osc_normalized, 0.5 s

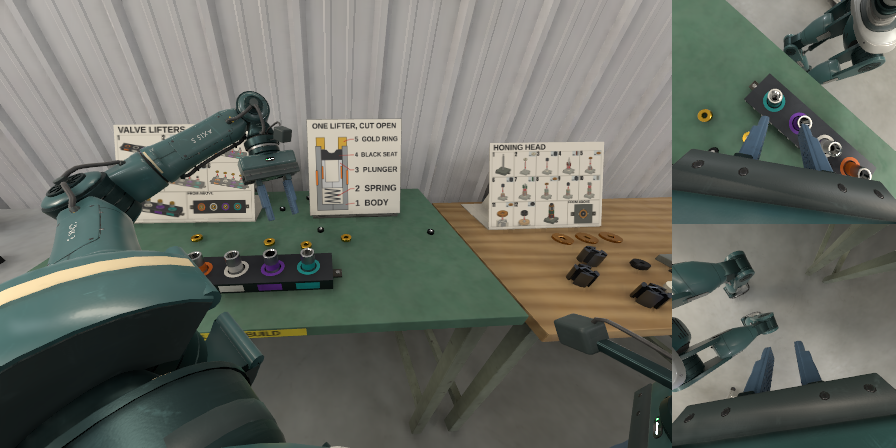R 289 -100 66, 0 1 -100, 99 -17 0, 30. L 328 421 146, -14 -48 -86, -96 27 1, 42. Base. Head 42 33. Camera 96 59 384, 62 56 -55, 67 -74 0

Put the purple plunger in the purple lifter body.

[0.000, 0.000, 0.000, 0.000, 0.000, 0.000, 0.46, 0.000, 0.000, 0.000, 0.000, 0.000, 0.000, 0.24, 0.180, 0.166, 0.003, 0.000, 0.000]
